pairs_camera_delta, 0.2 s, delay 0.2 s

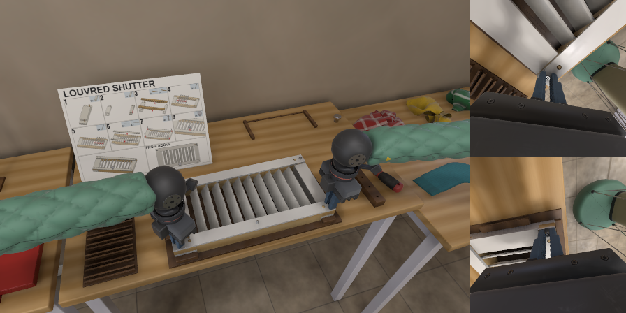R 269 128 836, 0 71 70, 32 66 -68, 10. L -143 211 748, 0 71 70, 75 47 -47, 10. Base. Camera 736, 1 -72 -70

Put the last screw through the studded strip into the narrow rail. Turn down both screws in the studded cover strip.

R: position x=-1 y=+3 z=+3 rotation rx=-0.2 ry=+0.2 rz=+0.8 grip=+10 | L: position x=+0 y=+3 z=+2 rotation rx=-0.1 ry=+0.4 rz=+0.4 grip=-10 | base forward=+0 left=+0 turn_left=+0.0
